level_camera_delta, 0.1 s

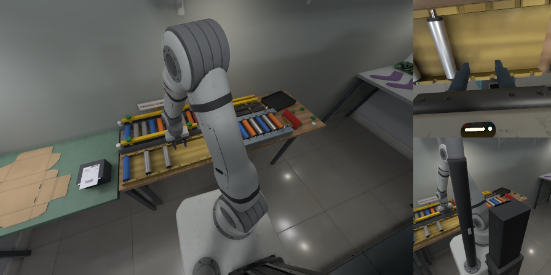R -145 639 434, 1 100 0, 94 -1 33, 45. Base. Camera 740, 0 79 61, 100 0 0

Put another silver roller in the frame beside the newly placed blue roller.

R449504481500500501500
